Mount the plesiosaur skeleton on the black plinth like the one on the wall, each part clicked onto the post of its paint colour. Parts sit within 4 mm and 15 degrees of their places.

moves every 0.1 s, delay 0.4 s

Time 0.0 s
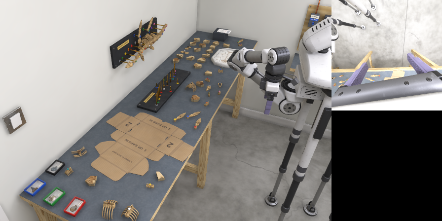C537 R608682505501600499473499404110e591668582

hold
R499501505500503500500
R498503513500507500500
R496506527500515500500
R493509543500524500500
R491511555500530500500
R491513562500532500500
R491513563500531500500
R490513564501530500460e539516561
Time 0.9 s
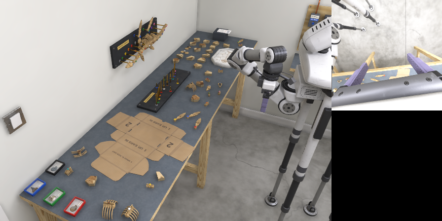C537 R607683513500600499459499409110e592668588

R490514564501528500460e549513559
R490514564501527500460e557512554
R490514563501525500500e560512547
R490514563501524500460e561512539
R491514563500522500460e561512532
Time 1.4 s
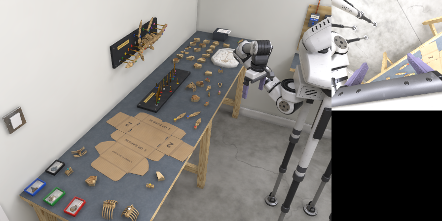C537 R602690544500600499418499443110e606676620

R491515563500521500465e564507524
R490515563501519500500e570496514
R490516563501517500500e568490505
R491516563501515500500e555496502
R490517563500514500500e538505503
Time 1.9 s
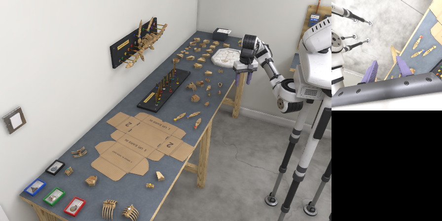C537 R598697577500600499401500483044e637683643

R489518562500513500500e531503500
R489520562501511500500e523504500
R490521561501509500500e515511503
R489524559501507501500e509516506
R489530557501506501500e509507502
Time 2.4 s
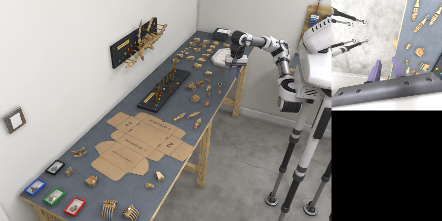C537 R594706609500600499401500512031e666683646

R491536553501505500500e507507502
R492544544e503516505
R493553533500501500500
R494558521
R496558510501500501500
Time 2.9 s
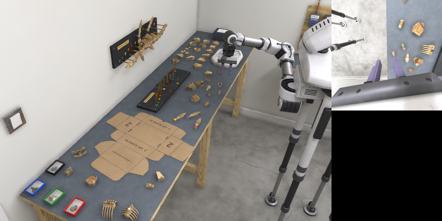C537 R590719640500600499404500527031e675687647

R498548503
R499534500
R500518500
R500507499
hold
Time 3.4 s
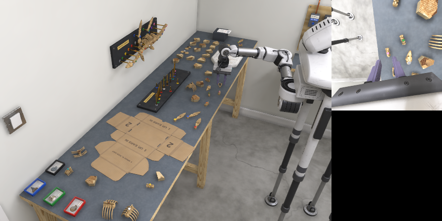C537 R588744653500600499404501529031e677699651

hold
R499501500
R498506501
R498512502
R498517501
R499519501
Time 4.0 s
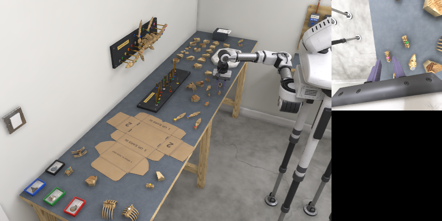C537 R588753653500600500404500529031e677704652

R499517500
R500514500
R500510500
R500506500
hold
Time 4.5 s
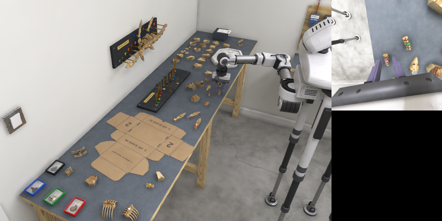C537 R587759653500600500404500529031e677707652

hold
R500503500500500500469
hold
hold
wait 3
R500501500
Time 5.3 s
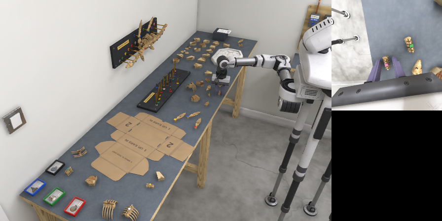C537 R587763653500600500404499529031e677709653

R500493500
R500484500
R500476500
R500476500
R500485500
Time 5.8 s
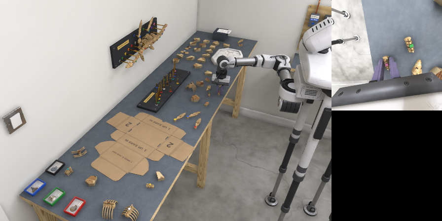C537 R587763653500600500404500529015e677709653

R500495500
hold
hold
R500498500
R500493500e499493500
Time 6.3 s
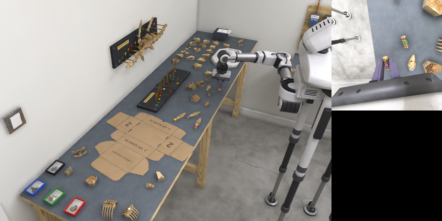C537 R587754653500600500404500529015e677704652

R500485500e499486500
R500477500e499480500
R500475500e499478500
R500476500e500477500
R500478500e500477500
R500479500e500478500
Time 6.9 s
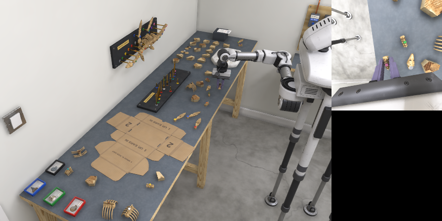C537 R587751653500600500404500529015e677701652

R500478501e500478500
R500478500e500478500
R500478500e500478500
R500480500e500479500
R500482500e500480500
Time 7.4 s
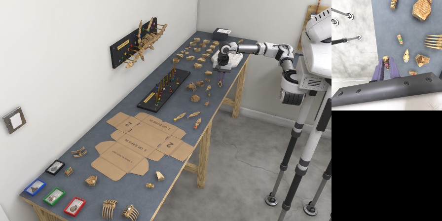C537 R587738653500600500404500529015e677690652

R500488500e500484501
hold
R500499500
hold
hold
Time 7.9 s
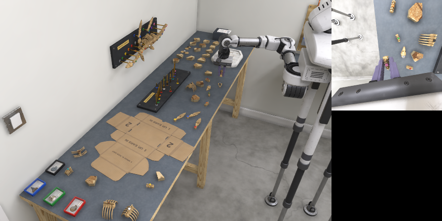C537 R587728653500600500404500529015e677679652

hold
hold
R500500500 B503497499
B508492497
B513486495
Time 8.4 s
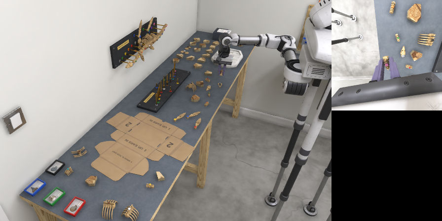C537 R587726653500600500404500529015e677677652

B518481493
B523477492
B527473490
B531468488
B534464487
B537461486
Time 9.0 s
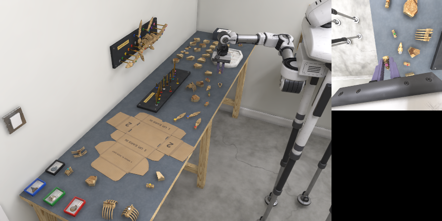C537 R585726661500600500405500530015e675677658

B540459485
B542457484
B544455483
B544453483
B545453483
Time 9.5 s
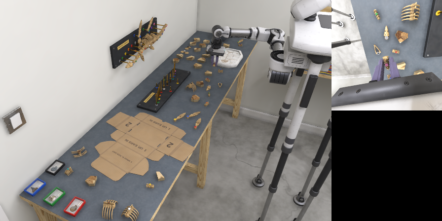C537 R579726687500600500406500534015e669677681

B544454483
B544455483
B542456484
B540458485
B538460486
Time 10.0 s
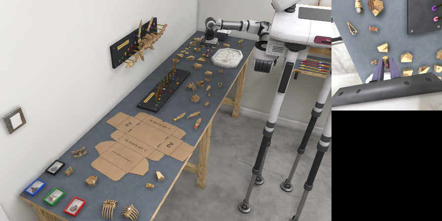C537 R573726720500600500408500539015e662677712

B535464487
B531467488
B527472489
B524476491
B519481493
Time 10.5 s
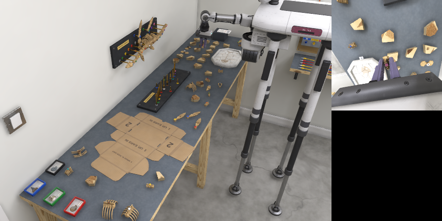C537 R569727759500600500410500545015e657677742

B514485495
B509491496
B504496498
hold
hold
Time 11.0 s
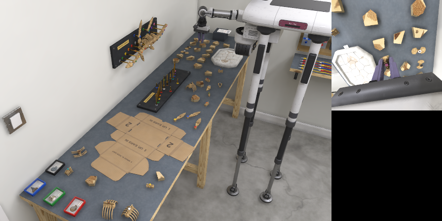C537 R567727782500600500412500548015e655677762

hold
hold
R498495497
R495490492500499500500
R486490478500497500500
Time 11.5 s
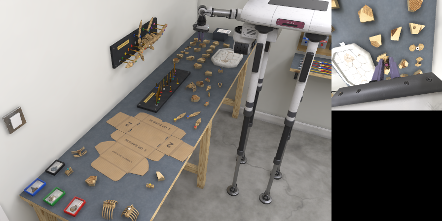C537 R567726785500600500412500548015e655677765

R476495463500495500500
R468500450500493500500
R465503444500492500500
R463504442499492500500
R463505442499492500500
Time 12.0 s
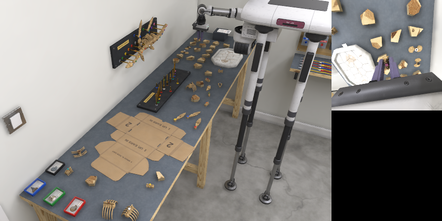C537 R565724781499600500412499547015e653675765

R463506442499492500500
R462506443500492500500
R461507443500492501500
R460507446500492501500
R460509455499494500500
